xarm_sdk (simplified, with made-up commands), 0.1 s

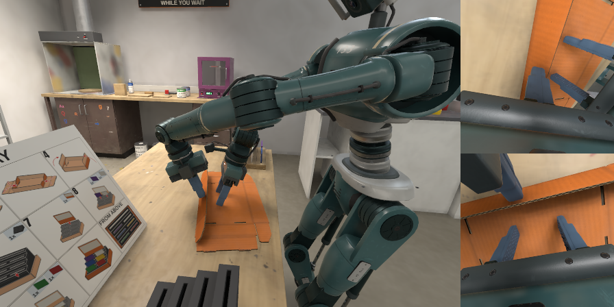R 430 72 17, 34 4 -94, 12 -99 0, 64. L 486 96 37, -38 -4 -93, -92 -11 38, 0. Base. Camera 373 702 399, 4 -93 -36, -100 -5 2
right.set_servo_cartesian([429.5, 72.4, 17.2, 180.0, -20.0, 6.8])
right.set_gripper_position(492)
left.set_servo_cartesian([486.2, 96.4, 37.0, 157.7, 0.1, -83.3])
left.set_gripper_position(0)
base.move(0.0, 0.0, 0.0)

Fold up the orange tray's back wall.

right.set_servo_cartesian([430.6, 70.8, 2.1, 179.5, -19.6, 6.7])
right.set_gripper_position(495)
left.set_servo_cartesian([482.2, 95.7, 31.9, 155.7, -0.2, -83.3])
left.set_gripper_position(3)
base.move(0.2, -0.2, 0.0)
